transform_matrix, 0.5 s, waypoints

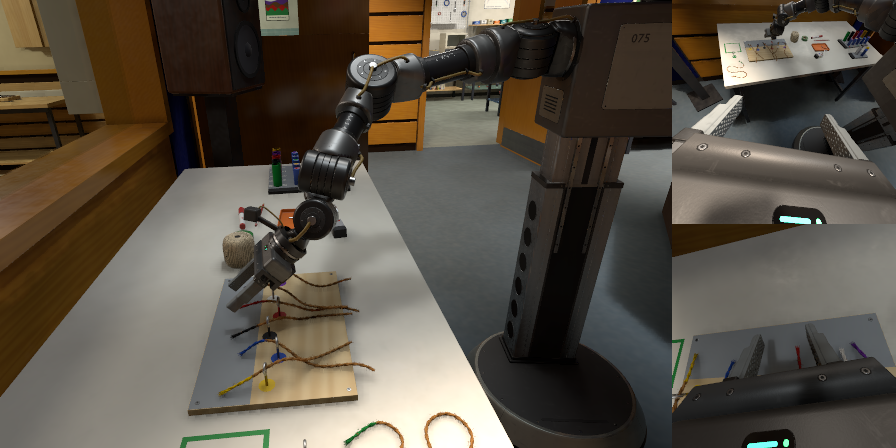R 457 -855 58, 19 -73 -66, -97 -25 0, 59. L 540 59 457, -21 -82 -53, -96 28 -7, 110. Camera 1092 -618 492, -91 -7 -42, -6 100 -2
right matrix: 0.163 -0.969 0.185 0.457 -0.636 -0.247 -0.731 -0.855 0.754 0.001 -0.657 0.058; gripper: 0.059
left matrix: -0.207 -0.956 -0.206 0.540 -0.497 0.284 -0.820 0.059 0.843 -0.067 -0.534 0.457; gripper: 0.110

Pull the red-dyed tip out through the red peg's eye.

right matrix: 0.163 -0.969 0.185 0.453 -0.636 -0.247 -0.731 -0.786 0.754 0.001 -0.656 0.118; gripper: 0.060
